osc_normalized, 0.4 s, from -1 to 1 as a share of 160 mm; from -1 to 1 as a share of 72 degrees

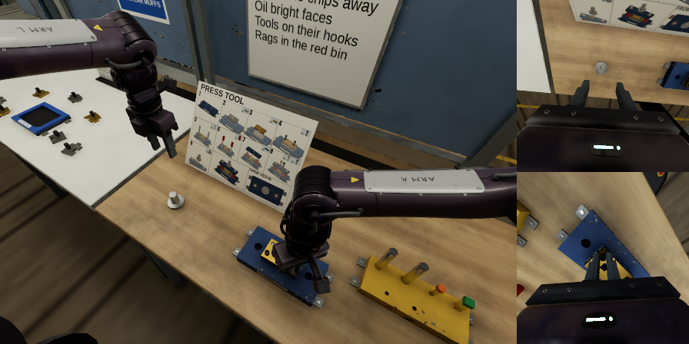R 364 -31 72, 1 0 -100, -51 86 0, 12. L 553 349 223, 0 0 -100, -34 -94 0, 49. Base. Camera 132 16 668, 65 12 -75, 18 -98 0

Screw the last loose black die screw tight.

[0.006, 0.003, 0.042, -0.001, 0.005, -0.005, 0.53, 0.003, 0.001, -0.002, 0.000, 0.000, 0.000, 0.11, 0.000, 0.000, 0.000]
